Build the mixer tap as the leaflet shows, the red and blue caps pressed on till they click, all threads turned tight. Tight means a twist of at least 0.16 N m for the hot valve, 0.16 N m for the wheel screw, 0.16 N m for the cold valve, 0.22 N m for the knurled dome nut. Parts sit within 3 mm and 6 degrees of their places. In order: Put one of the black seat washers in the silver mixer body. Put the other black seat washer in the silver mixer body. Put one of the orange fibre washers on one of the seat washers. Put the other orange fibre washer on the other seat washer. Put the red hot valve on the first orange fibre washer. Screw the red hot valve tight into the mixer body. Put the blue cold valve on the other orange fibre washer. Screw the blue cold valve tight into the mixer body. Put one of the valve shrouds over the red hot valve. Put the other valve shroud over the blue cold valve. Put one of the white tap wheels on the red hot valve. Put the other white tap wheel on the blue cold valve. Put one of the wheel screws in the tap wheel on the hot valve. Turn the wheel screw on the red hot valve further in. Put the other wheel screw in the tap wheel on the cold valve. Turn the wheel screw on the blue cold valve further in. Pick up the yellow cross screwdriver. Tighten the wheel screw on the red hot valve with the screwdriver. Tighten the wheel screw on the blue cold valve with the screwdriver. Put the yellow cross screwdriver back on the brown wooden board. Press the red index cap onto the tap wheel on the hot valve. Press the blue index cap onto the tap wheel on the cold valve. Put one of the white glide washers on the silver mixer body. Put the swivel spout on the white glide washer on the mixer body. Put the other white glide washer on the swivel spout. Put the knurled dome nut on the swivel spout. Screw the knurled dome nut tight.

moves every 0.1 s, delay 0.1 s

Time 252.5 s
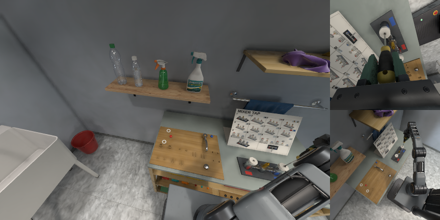C542 R687635310495600505441501419031e612579274

R495501498500552500500
R494501499500552500500
R494501500500552500500
R495501501500552501500
R495501502500551501500
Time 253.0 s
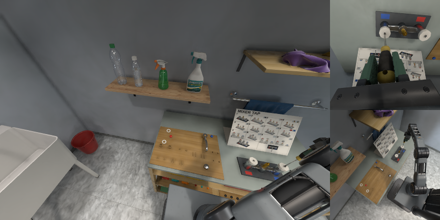C542 R684635309501600508400501505031e607570272

R496501503500551500500
R496501504500549500500
R498498503500530500500
R500496501500510500500
R500494500
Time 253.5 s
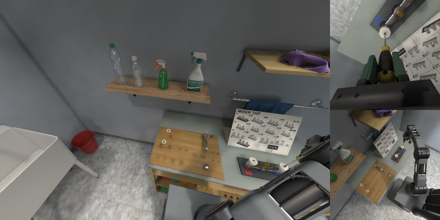C542 R681635310506600505437500578031e603567272

R500493499500497500500
R502495499500478500500
R504498497500459500500
R505500497501450500500
R505500498501449500500
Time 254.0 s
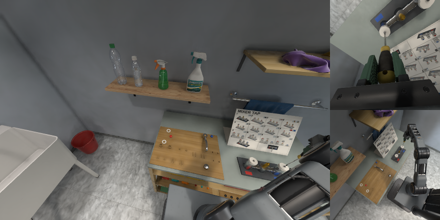C542 R682632309504600506417500555031e604567272

R506500499500448500500
R506500500500448500500
R505500501500448500500
R505500502500448499500
R505500504500449499500
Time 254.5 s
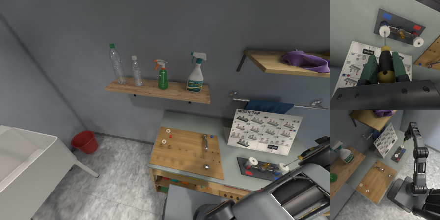C542 R685632309497600507408500462031e609574273

R504500504500449500500
R503500505500448500500
R502500505500448500500
R501500506500448500500
R500500506500448500500
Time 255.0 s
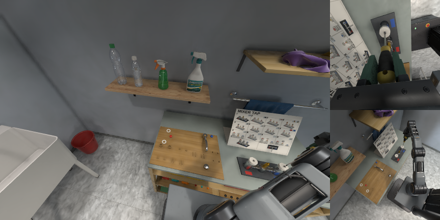C542 R687632311493600501480500402031e613583276

R498500505500448500500
R497500505500448500500
R497500504500449500500
R497499504500449500500
R495499503500448500500
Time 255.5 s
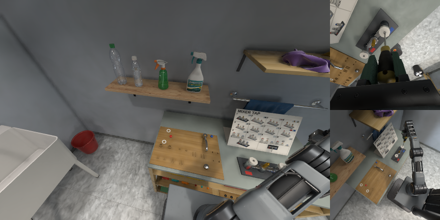C542 R687633314495600495563499423031e613585279

R494500502500448500500
R494499501500448500500
R494499500500449500500
R494499499500449500500
R495500498500452500500
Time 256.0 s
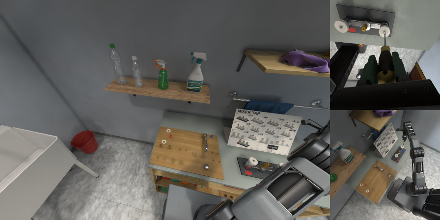C542 R684633315503600493598499519031e608576278

R497502498500470500500
R499504499500489500500
R500505500
R500506500
hold
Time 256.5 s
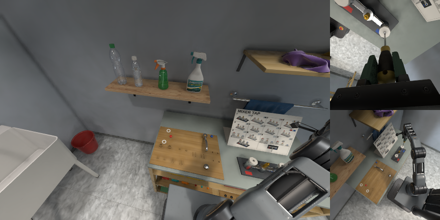C542 R682634314506600495579499562031e605572277

hold
R503502501500522500500
R505502502500544500500
R506502502499551500500
R506501500499552500500
